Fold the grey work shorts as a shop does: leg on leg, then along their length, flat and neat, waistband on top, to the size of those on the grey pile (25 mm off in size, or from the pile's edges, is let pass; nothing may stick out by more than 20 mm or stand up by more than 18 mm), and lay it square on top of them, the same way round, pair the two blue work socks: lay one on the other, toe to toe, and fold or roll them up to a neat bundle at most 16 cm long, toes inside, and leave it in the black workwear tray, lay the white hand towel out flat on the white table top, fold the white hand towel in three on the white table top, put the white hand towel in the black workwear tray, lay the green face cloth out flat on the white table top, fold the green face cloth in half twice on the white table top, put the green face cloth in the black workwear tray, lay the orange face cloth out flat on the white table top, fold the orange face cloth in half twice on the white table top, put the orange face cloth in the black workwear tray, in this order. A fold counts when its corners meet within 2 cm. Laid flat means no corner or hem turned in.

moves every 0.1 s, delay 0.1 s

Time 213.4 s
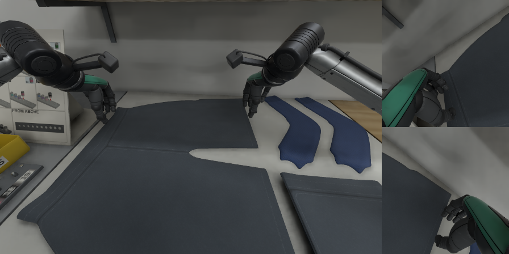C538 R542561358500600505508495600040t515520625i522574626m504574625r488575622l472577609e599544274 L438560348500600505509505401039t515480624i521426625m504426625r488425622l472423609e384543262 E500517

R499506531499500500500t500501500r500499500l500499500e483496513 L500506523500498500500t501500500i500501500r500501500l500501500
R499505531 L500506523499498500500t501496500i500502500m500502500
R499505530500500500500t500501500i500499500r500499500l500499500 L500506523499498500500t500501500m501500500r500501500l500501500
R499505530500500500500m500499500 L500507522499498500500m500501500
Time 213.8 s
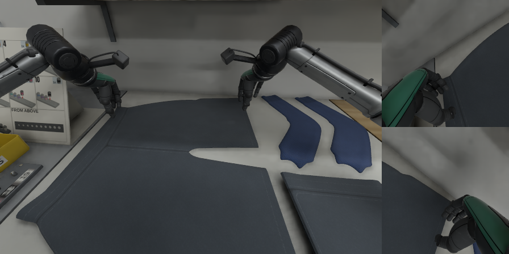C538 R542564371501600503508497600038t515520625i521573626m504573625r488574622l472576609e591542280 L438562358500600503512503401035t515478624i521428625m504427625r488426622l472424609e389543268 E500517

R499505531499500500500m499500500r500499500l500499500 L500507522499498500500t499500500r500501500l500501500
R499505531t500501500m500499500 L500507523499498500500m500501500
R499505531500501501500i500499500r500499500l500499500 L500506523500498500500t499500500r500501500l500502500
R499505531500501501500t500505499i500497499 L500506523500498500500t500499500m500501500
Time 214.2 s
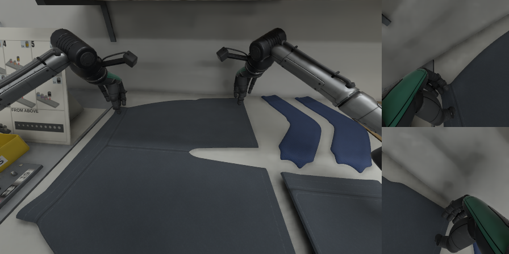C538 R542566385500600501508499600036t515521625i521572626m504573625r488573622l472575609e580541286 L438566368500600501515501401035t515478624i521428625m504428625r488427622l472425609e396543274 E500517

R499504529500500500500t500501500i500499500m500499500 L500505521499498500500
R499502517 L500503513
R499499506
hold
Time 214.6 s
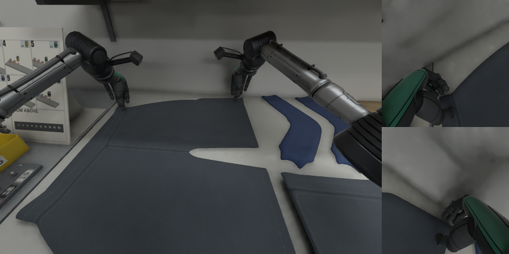C538 R541569394500600500509500600034t515523624i521571625m504571625r488572622l472575609e565536290 L438568375500600499517499401034t515477624i521428625m504428625r488428622l472426609e403543279 E500517

hold
hold
hold
R501503499 L500504499500499500500
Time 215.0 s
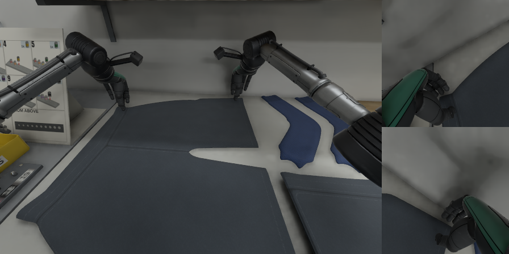C538 R541568394500600500509500600034t515522625i521571626m504571625r488572622l472575609e565536290 L438568375500600500517500401034t515477624i521428625m504428625r488428622l472426609e402543279 E500517

R501510498499500500500 L500510499
R502512498 L499512499
R501508499 L499508500
R500503499 L500503500
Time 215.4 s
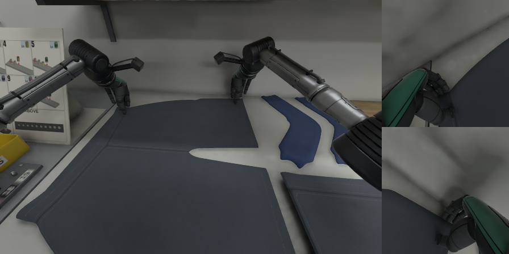C538 R542572394500600499509501600034t515522625i521571626m504571625r488572622l472575609e566538290 L438572375500600499518500402034t515477624i521428625m504428625r488428622l472426609e402545278 E500517

R500502499 L500502499
L500503499
R500503500 L500503500t500501500
L500503500
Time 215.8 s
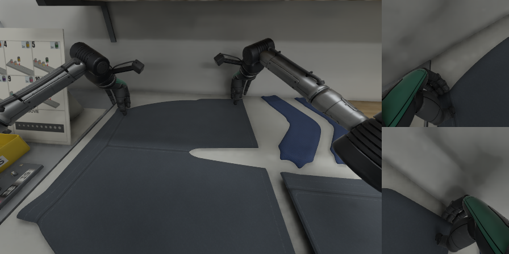C538 R542572394500600500509500600033t515523624i521571626m504571625r488572622l472575609e566539290 L438573375500600500518500402033t515477624i521428625m504428625r488428622l472426609e402545279 E500517

hold
L500504500
Rt500498500 Lt501502500
R500504501
L500503500t501502501
hold
R500503500
Rt500498501i501500500 Lt501503501
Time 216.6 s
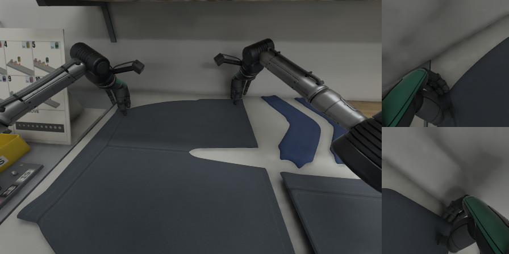C538 R542573394500600500509500600033t515523624i521571626m504571625r488572622l472575609e566539290 L438573375500600500518500402033t515477624i521428625m504428625r488428622l472426609e402546279 E500517

hold
Rt500497501
hold
Lt501504500
Rt500502500i499498500r500495500l500495500 Lt501499500i500501500r500505500l501504500
Rt501509498i499495499m500498499r500493500l500493500 Lt501492498i500504499m500502499r500506500l501505500
Rt501515496i499492498m500496499 Lt501485497i500507499m500504499
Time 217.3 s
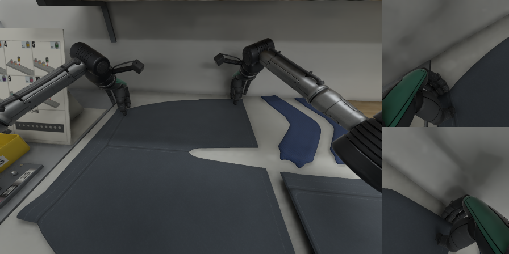C538 R542572394500600500509500600033t515523624i521571626m504571625r488571622l472574609e566539290 L438573375500600500518500402033t515477624i521428625m504428625r488429622l472427609e402545279 E500517

R501503501t502516496i500492498m500495499 Lt502480495i500510498m500505499l500502500
Rt502519494i500490497m500494499r500498500l501498500 L499503501t503474491i500513496m500507498l500501500
R501502501t501517495i500490498m500494499r500498500l501498500 L499503501t502478491i500512496m500507498r500503500l500503500
R500502500t500510497i500493498r500497500l500497500 Lt501489496i500507498m500505499r499503500l500504500
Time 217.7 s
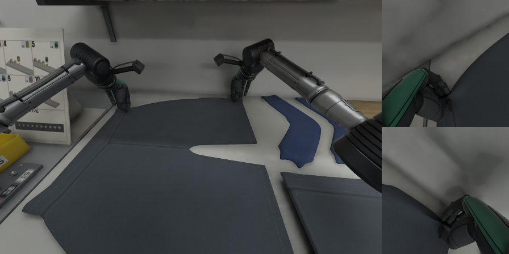C538 R542573394500600499509501600011t517539621i521562624m504566624r488565622l472567609e566539290 L438573375500600500517500402008t516459620i521439623m504433624r488434622l473431609e402546278 E500517

R500502500t499503500i500496500r500497500l500496500 Lt500497500i500503500m500503500r499503500l500504500
R500503500t499498501i500497500m500499500r500496500l500496500 L500503500t499502502i500502501m500501501r500502500l500503500
Rt499496502i500499500m500500501 Lt499504502i500501501m500501501r500503500l500503500
R500504500t499494502r500497500l500498500 L500504500t499505503i500500501r500503500
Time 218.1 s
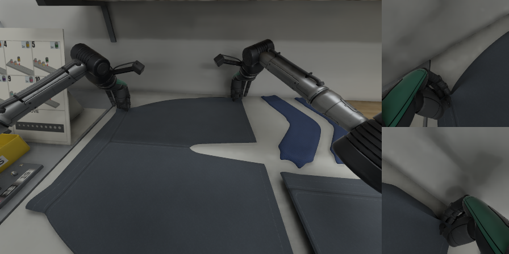C538 R542573394500600500509500600004t517543620i521560624m504563624r488562622l472563609e566539290 L438573375500600500517500402003t517456620i521440624m504436624r487437621l473436609e402546278 E500517

Rt499494503i500501501 Lt499506502r500503500l500502500
Rt499494503i500501501 Li500499501
Rt498492503i500502501r500502500l500502500 Lt499507502i500498501m500500501r500499500l500499500
Rm500501501r500501500l500501500 Lt499507502m500498501r500499500
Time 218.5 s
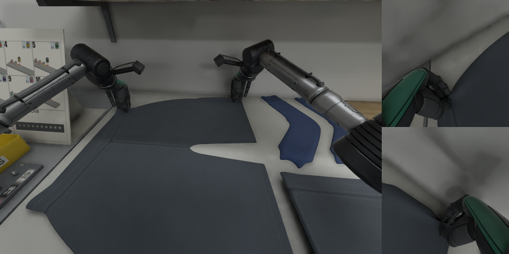C538 R542573394500600500509500600006t517540622i521560624m504563625r488559622l472561609e566539290 L438573376500600501518501402007t516460622i521440625m504437624r487440622l472438609e402546279 E500517

Rt499499501i500499500m500499500r500499500l500498500 L499504500t500501501i500501500m500499500r500502500l500501500
Rt500505499i500495499m500497500 Lt501496499i500503499m500501500
Rt500506498m500497499 Lt501494499i500504499l500502500
R500504501t501513495i500491497m500495498r500498500 Lt501487495i499508497m500504499
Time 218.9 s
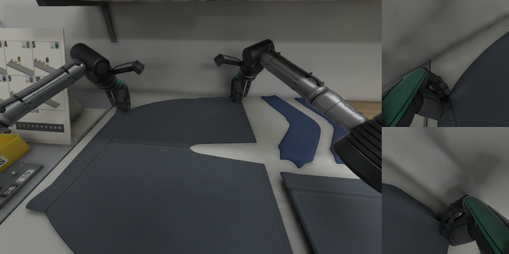C538 R542573394500600500509500600005t517541622i521559625m504562625r488558622l472560609e566539290 L438573375500600500517500402008t516461622i521440625m504437625r487441622l472439609e402546279 E500517

Rt501514494i500490497m500495498l500499500 Lt502481492i499511496m500506498l500501500
Rt502523489i499486495m501493498 Lt503474486i499516493m500508497r500501500l500501500
Rt503527485i499483493m501492497 Lt504474486i499517493
Rt503528485i499482493r500499500l500499500 Lt504473485i499518493m501507497r500501500l500501500
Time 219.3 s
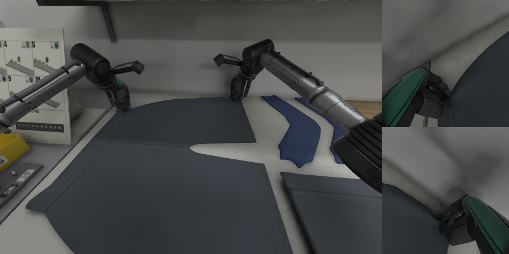C538 R542573394500600500509500600001t517543621i521558625m504559624r488557622l472559609e566539290 L438573375500600500517500402001t515456621i521441624m504440624r487442622l472440609e402546279 E500517

Ri499481492m500492496r500498500l500498500 Lm501507497r500501500l500502500
Rt503527485 Lt505473485i500519492m501508497r500502500
Ri497480491m500491496r500498500l500498500 Lt505473485i501520492m500508497l500502500
R500504501
Rt503526485i498479491 Lt505472484i500521491m500508497r500501500
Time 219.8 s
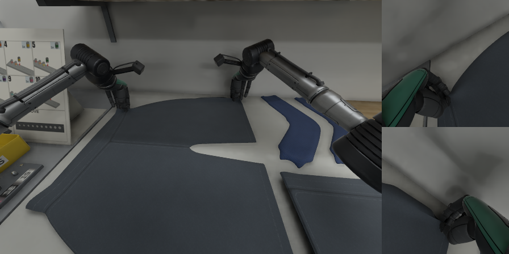C538 R542573394500600500509500600000t517546621i522559625m504559624r488555622l472557609e566539290 L438573375500600500517500402000t515455621i520441625m505441624r487444622l472442609e402546279 E500517

Lr500501500l500501500
R501504500 Li495520492m500508497
Lr500501500
Li497521491m500508497
